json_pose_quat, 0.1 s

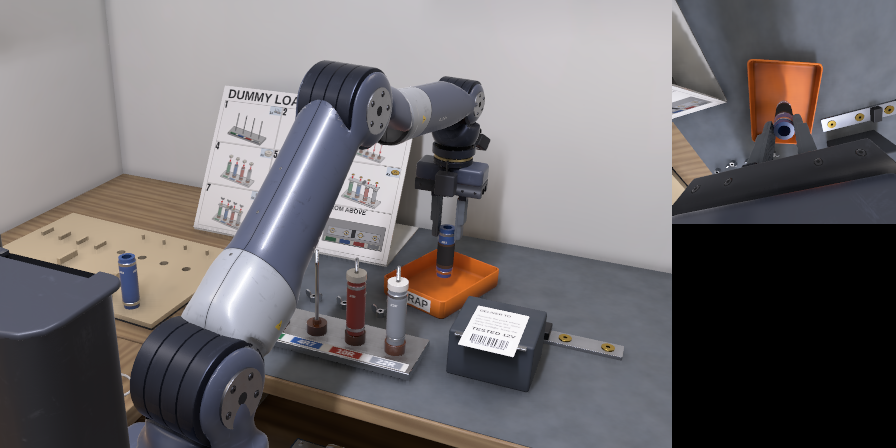R 662 -101 116, 0 0 -100, 0 -100 0, 27. Camera -504 -400 652, 84 36 -41, 40 -92 1
{"arm": {"position": [0.662, -0.101, 0.116], "rotation": [0.000, -1.000, -0.002, 0.001], "gripper": 0.027}}

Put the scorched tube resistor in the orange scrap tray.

{"arm": {"position": [0.661, -0.101, 0.100], "rotation": [0.001, -1.000, -0.002, 0.001], "gripper": 0.000}}
